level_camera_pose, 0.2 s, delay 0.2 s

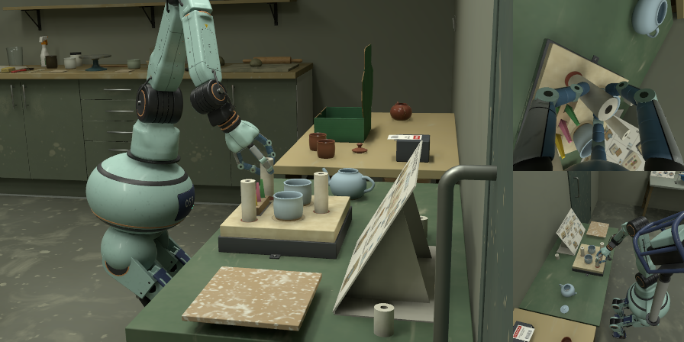R 14 447 1874, 58 80 17, 80 -52 -30, 32, tips 0 -24 145, 17 11 145, -25 14 146. Base. Camera 1362, -1 24 97, 100 3 0
R503612718558580517580448470032t500500500i500500500m500500500 B500500500

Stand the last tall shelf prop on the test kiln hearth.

R503614719558580517580448470017t499511495i495501499m517487491
